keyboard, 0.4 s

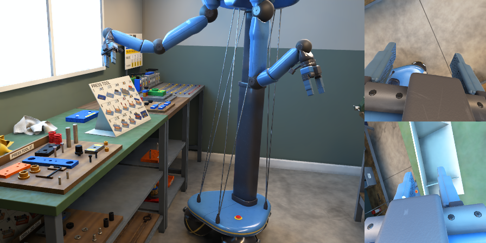R -420 183 2083, 15 75 -64, -82 46 35, 40. L 642 259 1652, 26 92 -29, -75 0 -66, 94. Base. Camera 1376, 0 24 97, 100 -2 0

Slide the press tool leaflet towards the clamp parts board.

B 9 35 4.4
